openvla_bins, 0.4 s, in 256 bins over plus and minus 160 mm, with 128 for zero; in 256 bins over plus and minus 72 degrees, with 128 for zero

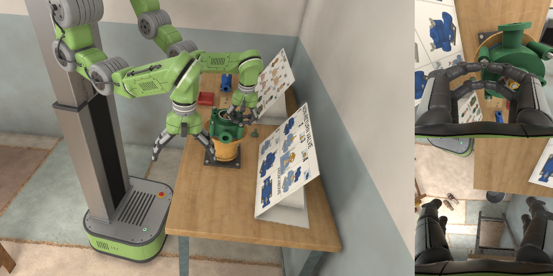R -66 47 787, -5 79 61, 100 1 7, 126, tips 18 -82 142, 18 82 142, -18 82 142, -18 -82 142. L 135 -65 1091, -2 72 69, -97 -17 15, 7, tips 18 12 130, 18 -11 131, -18 -6 130, -18 7 130. Base. Camera 836, 5 -78 -62

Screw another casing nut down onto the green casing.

128 128 128 128 128 128 255 128 128 128 128 128 128 128 128 128 128 128 128 130 128 126 136 141 135 12 128 128 128 128 128 129 128 127 128 128 129 128 128 128 128
